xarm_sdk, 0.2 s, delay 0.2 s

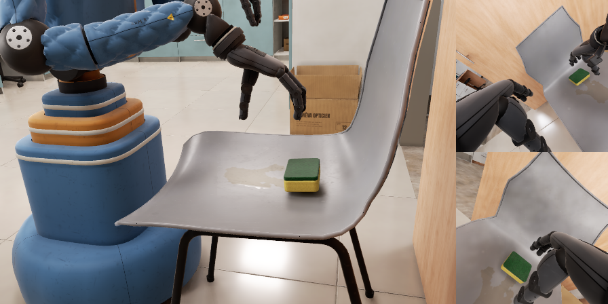R 569 -215 605, 7 1 -100, 99 7 7, 89, tips 17 -6 124, 28 99 125, 6 99 125, -17 100 121. L 431 19 757, 0 0 -100, -100 0 0, 96, tips 17 13 122, 29 -106 123, 6 -107 125, -18 -107 121. Camera 710 -962 823, -28 89 -37, 96 28 -5
right.set_servo_cartesian([569.0, -215.1, 604.5, 175.9, -0.3, 94.3])
right.set_gripper_position(791)
right.move_thumb(16.6, -6.5, 123.7)
right.move_index(28.4, 99.5, 124.9)
right.move_middle(5.6, 99.3, 124.8)
right.move_ring(-17.3, 99.9, 120.9)
left.set_servo_cartesian([430.7, 18.9, 757.0, 179.8, 0.1, -90.0])
left.set_gripper_position(850)
left.move_thumb(16.9, 12.6, 122.0)
left.move_index(29.1, -106.0, 123.5)
left.move_middle(5.6, -106.9, 124.6)
left.move_ring(-18.0, -107.0, 121.0)

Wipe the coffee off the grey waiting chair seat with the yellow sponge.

right.set_servo_cartesian([547.0, -217.0, 621.7, 176.3, -0.3, 94.3])
right.set_gripper_position(792)
right.move_thumb(16.7, -6.3, 123.1)
right.move_index(28.4, 99.7, 124.6)
right.move_middle(5.6, 99.2, 124.3)
right.move_ring(-17.1, 99.1, 121.2)
left.set_servo_cartesian([430.8, 18.9, 756.9, 179.9, 0.1, -90.0])
